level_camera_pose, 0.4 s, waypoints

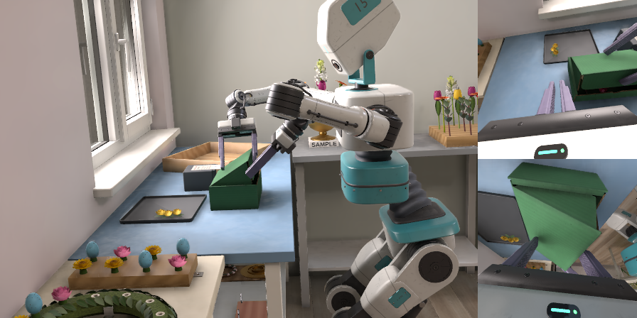R -29 420 1938, -2 78 -62, 99 -5 -10, 98. L 10 410 1765, -72 70 5, 6 -1 100, 13. Base. Camera 543, -1 20 98, 100 7 0
R493605734498578438599495490098 L502603691428570505506499600013 B500500500

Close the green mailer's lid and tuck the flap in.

R495609734486578440599512492104 L502603691428570504506500600013
